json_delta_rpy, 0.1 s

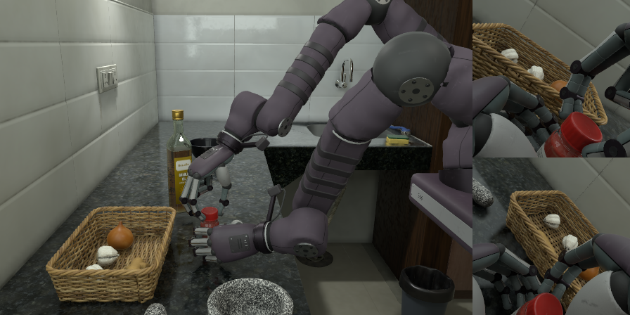R 692 -82 101, 0 3 -100, 90 44 2, 31, tips 14 19 139, 23 64 140, 5 65 140, -9 34 61, -22 34 55. L 695 -81 55, 44 -83 -34, -88 -47 0, 35, tips 17 -14 140, 22 -63 142, 4 -65 142, -13 -62 135, -27 -57 121. Camera 643 752 467, -1 -96 -27, -100 1 0

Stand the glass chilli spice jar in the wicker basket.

{"right": {"position": {"x": 0.4, "y": 0.0, "z": -1.0}, "rotation": {"roll": 0.1, "pitch": 0.0, "yaw": -5.9}, "grip": 0.14, "ring": {"ring_x": 0.0, "ring_y": 0.4, "ring_z": -1.1}}, "left": {"grip": 0.17}}
